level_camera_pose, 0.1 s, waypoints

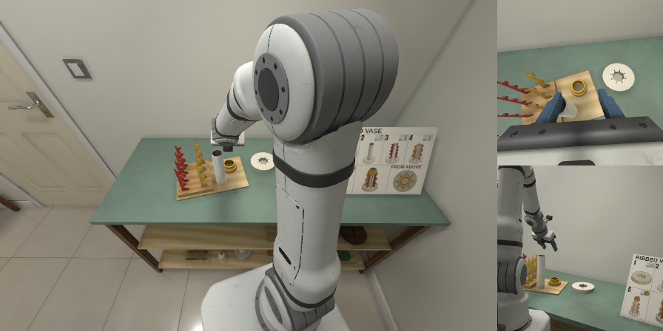R -73 474 586, -4 74 67, 100 4 3, 62. Camera 1525, 0 71 70, 100 0 0
R482619397496574567600504503062

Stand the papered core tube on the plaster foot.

R477621391492571570600502509062
